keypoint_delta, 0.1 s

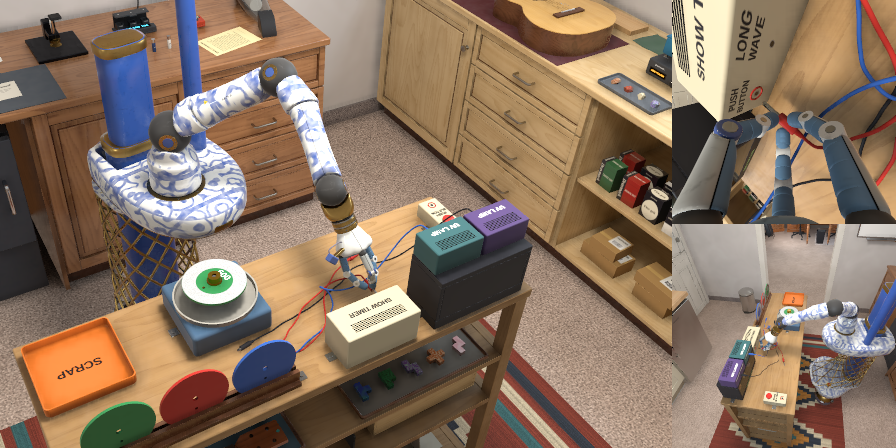R 143 1322 1354, 41 85 -34, -36 49 80, 12, tips 0 -16 147, 12 6 148, -12 5 148. Base. Camera 1385, 3 64 76, 100 -5 0

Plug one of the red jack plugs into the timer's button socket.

R501505497496505508505494490i492499497m509499496 B500500500
